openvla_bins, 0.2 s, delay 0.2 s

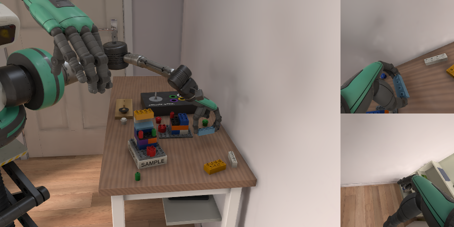R -154 -64 480, -4 90 43, 85 25 -46, 96, tips 15 -12 123, 21 106 124, 4 106 125, -13 107 122, -28 104 102. L 126 53 1009, -3 91 42, -92 14 -37, 57, tips 15 -9 125, 24 -81 126, 7 -81 125, -10 -41 57, -21 -41 52. Base. Camera 537, 4 -90 -43

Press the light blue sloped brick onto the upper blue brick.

128 128 128 128 128 128 255 128 128 128 128 128 128 128 128 128 128 128 128 128 128 128 122 119 132 129 102 114 112 128 128 128 128 128 128 128 128 128 128 128 128 128 128 128 128 128 128
